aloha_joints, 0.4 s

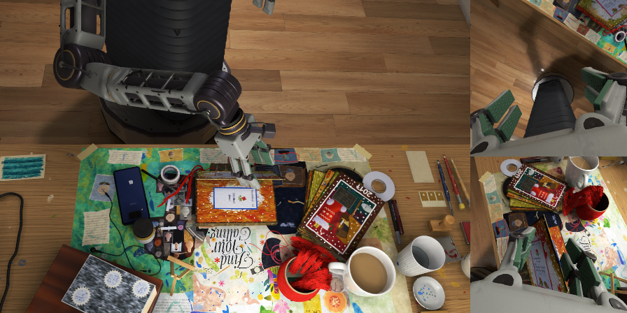R joints 40 41 -17 91 49 -88 3, 712 -382 160, 49 13 -86, 21 -98 -2, 59. L joints 114 10 -90 83 -67 96 -105, 500 -90 345, 0 0 -100, 0 -100 0, 112. Torso joints 251. Camera 890 -808 1028, -24 42 -88, 75 66 11
[1.994, 0.174, -1.574, 1.455, -1.166, 1.684, -1.837, 1.00, 0.705, 0.716, -0.296, 1.585, 0.858, -1.538, 0.053, 0.52, 0.251]

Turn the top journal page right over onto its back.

[1.993, 0.172, -1.575, 1.453, -1.166, 1.684, -1.838, 1.00, 0.625, 0.792, -0.362, 1.888, 0.762, -1.580, 0.064, 0.38, 0.251]
